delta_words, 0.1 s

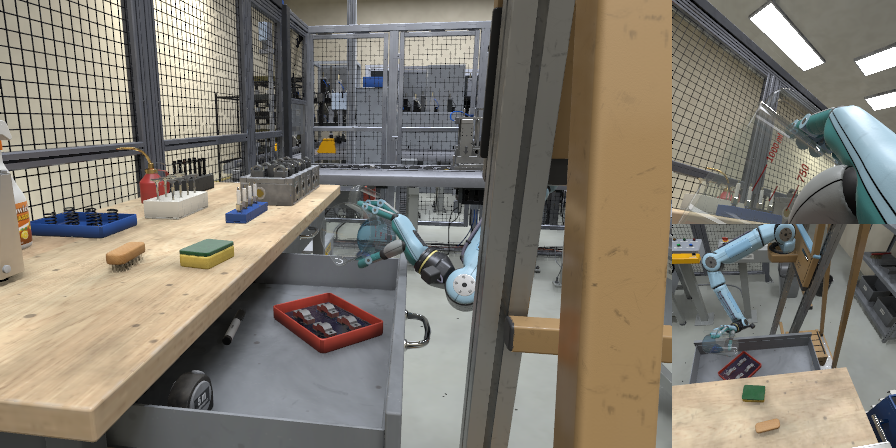R 57 234 972, -89 14 43, 1 -95 32, 96, tips 16 -16 122, 20 108 123, 3 105 125, -13 104 122, -28 103 103. Camera 420, 0 21 98, 100 0 0

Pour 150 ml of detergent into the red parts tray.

R right 1 up 1 away 1 tipnear 1 close 3t501554503i500471506m501486501r500495501l500500500
